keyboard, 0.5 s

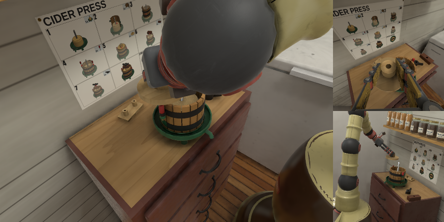R -28 227 360, -22 58 78, 96 0 27, 44. Camera 493, -5 69 73, 100 7 0

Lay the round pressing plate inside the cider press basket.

> d41 r11 w70 k1 e7 l1 x12
